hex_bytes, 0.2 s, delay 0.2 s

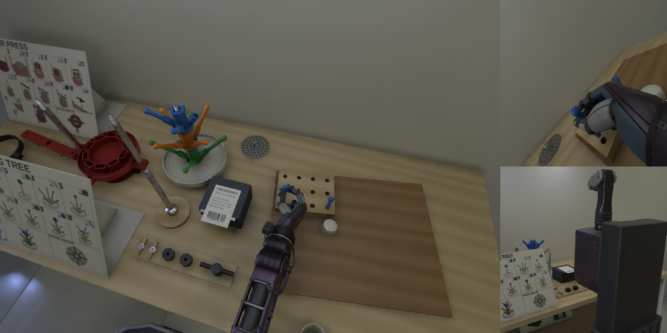R 62 644 358, -28 16 95, 96 2 28, 7, tips 13 30 104, 20 50 105, 5 50 105, -8 33 49, -18 33 44. Base. Camera 747, -4 83 56, 100 5 0

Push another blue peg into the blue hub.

A3F80378C8376FA902FFF8008008008008008008008008008008008007F980D7F1800800800
